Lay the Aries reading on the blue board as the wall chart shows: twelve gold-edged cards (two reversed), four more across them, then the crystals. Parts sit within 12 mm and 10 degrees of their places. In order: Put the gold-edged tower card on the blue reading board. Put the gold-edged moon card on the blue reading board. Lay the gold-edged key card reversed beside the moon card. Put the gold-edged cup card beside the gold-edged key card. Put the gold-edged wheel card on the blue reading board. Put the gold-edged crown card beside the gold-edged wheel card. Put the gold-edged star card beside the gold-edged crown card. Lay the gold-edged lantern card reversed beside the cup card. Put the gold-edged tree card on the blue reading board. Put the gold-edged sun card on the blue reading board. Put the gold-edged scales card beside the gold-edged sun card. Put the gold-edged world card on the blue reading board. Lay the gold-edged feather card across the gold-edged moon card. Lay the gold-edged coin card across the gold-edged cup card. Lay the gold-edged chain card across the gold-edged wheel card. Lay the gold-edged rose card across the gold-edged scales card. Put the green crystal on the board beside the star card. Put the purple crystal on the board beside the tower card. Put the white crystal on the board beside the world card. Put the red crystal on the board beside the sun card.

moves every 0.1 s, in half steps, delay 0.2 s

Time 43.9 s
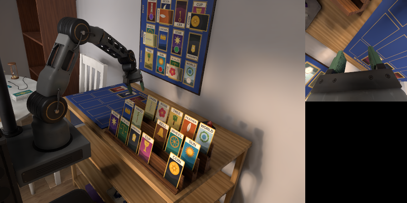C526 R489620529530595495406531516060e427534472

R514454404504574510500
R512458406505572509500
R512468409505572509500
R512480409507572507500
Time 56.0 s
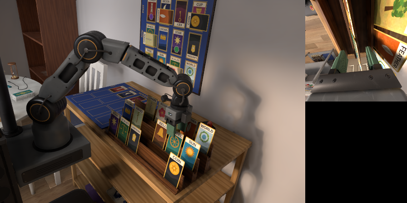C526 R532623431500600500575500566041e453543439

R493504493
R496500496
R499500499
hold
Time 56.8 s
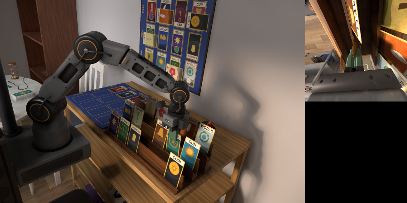C526 R530627429500600500575500566000e452542438

R499402501
R496394504
R491398508
R478418520
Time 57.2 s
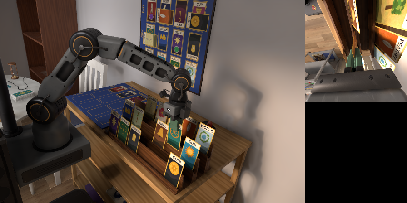C526 R530609429500600500575500566000e447538439

R460444533
R438474553
R423494569499500501500
R409512584
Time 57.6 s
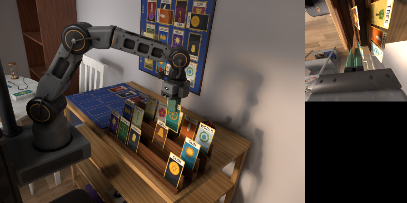C526 R524594434500600499576500566000e438533442

R403520592500500503500
R401524597500500503500
R403526598498500504500
R405526601
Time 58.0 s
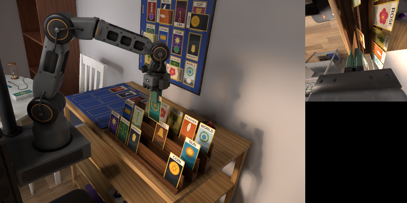C526 R505597452499600499575502566000e421527446

R407526602498500504500
R408526604
R412526606500500503500
R413526610498500504500
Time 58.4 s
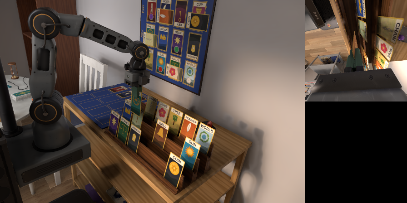C526 R486602473497600497575504566000e410526446

R415526611
R417528612498500504500
R419528613
R423528618500500503500
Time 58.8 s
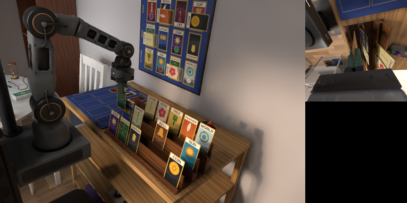C526 R468607495496600495575506566000e409526448

R424528616500502503500
R426528618500502506500
R428528621500500506500
R431528624
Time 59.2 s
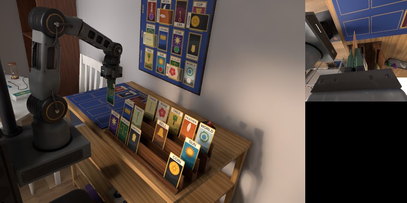C526 R451613518494600493576509565000e413528459

R431530624500500503500
R432530625
R436528627500500503500
R439528627500500503500
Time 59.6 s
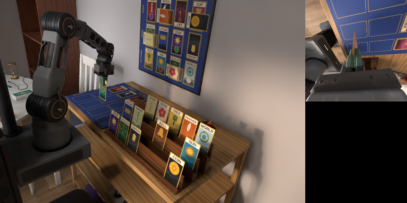C526 R437619543492599492575511565000e415534477

R441530628500500503500
R446530623500500503500
R453532612
R462540590
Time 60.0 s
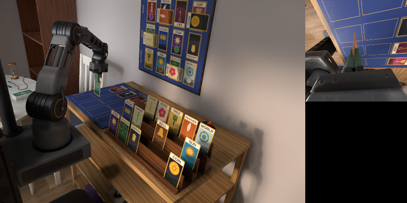C526 R424624569491599491575513565000e413547497

R472546568
R485544543
R493536525
R497522511
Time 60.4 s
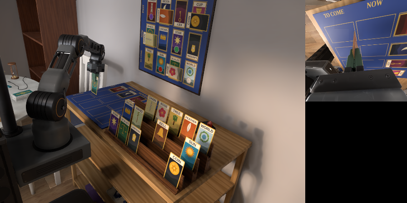C526 R418631584490599491575513565000e412559507

hold
hold
hold
hold
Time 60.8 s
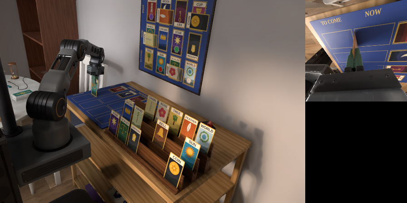C526 R416636587490599491575513565000e411564510

R504502502498500504540
R505502503495500507540
R507502505494500508540
R508500506495500507540
R509500508500500500540
R512498511505500493540
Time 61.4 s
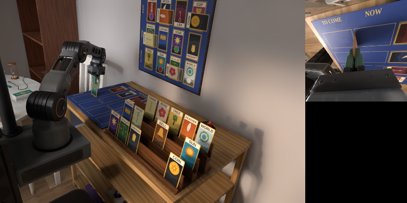C526 R417636588486598488574519564012e413568513

R513500512509500489540
R517504517511500488540
R520508517509500489540
R520512517509500489540
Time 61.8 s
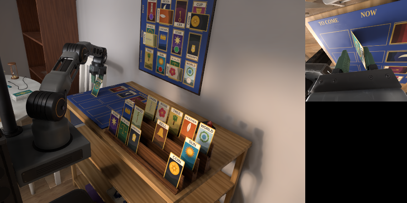C526 R420636590490599491575513565048e413568513

R519518515510500491533
R515520514509500489500
R512512511
R509502508503500497500
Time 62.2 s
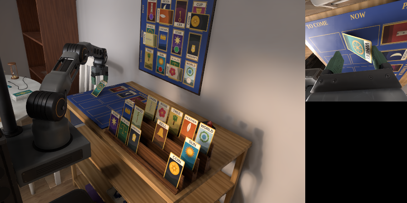C526 R424639594498600498576503565084e413569513

R507496505
hold
hold
hold
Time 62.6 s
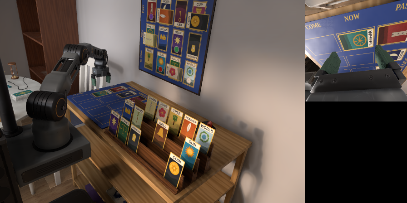C526 R426640595500600500576500565094e414570513

R506492486500500500466
R516482470
R528472448
R538470431
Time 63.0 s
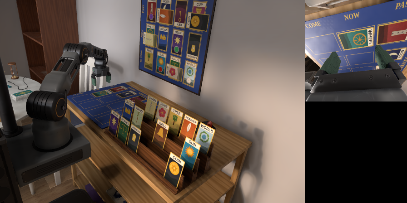C526 R427638593500600500576500566094e414566511

R548470409
R555470394
R559470386
R560470384
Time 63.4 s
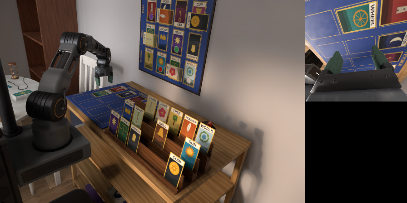C526 R436632575500600501576500565069e417550498

R560470384
R560470384
R562470386
R562470386
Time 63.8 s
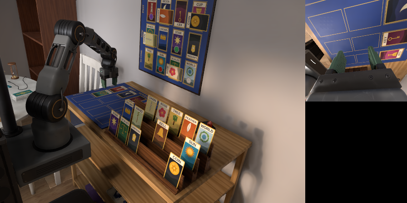C526 R449626551500600501576500565060e420537481

R562470386
R560470384
R562470386
R560470387
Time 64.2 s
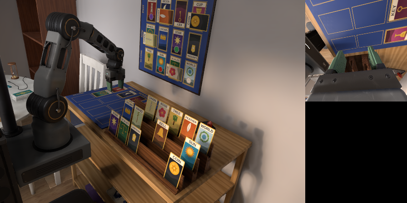C526 R461620528500600501576500565060e419530465

R558470391
R555474397
R549482411
R541490426
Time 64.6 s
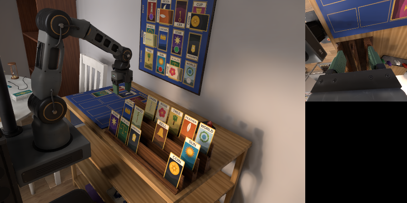C526 R473614505500600501576500565060e415527453

R531500445
R523508460
R514508477
R506504492499500499500
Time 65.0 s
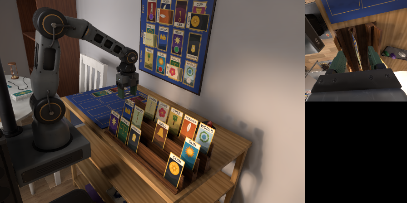C526 R479613493500600500576500566060e415527450

hold
hold
R500526500500500500460
R500550500500500500460
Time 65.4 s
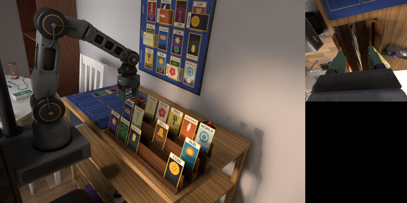C526 R480614491500600500576500566060e415527450

R497558497500500500460
R496548496500500500500
R492532494500500500460
R491518492500500500460
